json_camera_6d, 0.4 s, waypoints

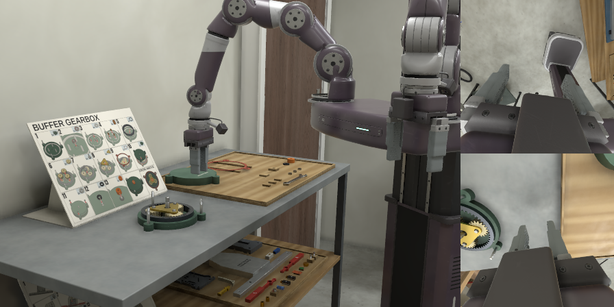R -94 46 1649, -1 98 19, 45 -17 88, 35. L 340 11 1007, -1 98 20, -42 -19 89, 94. Base. Camera 483, 1 -98 -20
{"right": {"position": [-0.094, 0.046, 1.649], "rotation": [-0.893, -0.098, 0.439, 0.450, -0.168, 0.877], "gripper": 0.035}, "left": {"position": [0.340, 0.011, 1.007], "rotation": [-0.907, 0.074, -0.415, -0.421, -0.189, 0.887], "gripper": 0.094}, "base": [0.000, 0.000, 0.000]}

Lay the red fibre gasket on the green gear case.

{"right": {"position": [-0.037, 0.019, 1.780], "rotation": [-0.885, -0.101, 0.455, 0.466, -0.176, 0.867], "gripper": 0.035}, "left": {"position": [0.340, 0.010, 1.007], "rotation": [-0.907, 0.073, -0.415, -0.421, -0.187, 0.888], "gripper": 0.094}, "base": [0.000, 0.000, 0.000]}
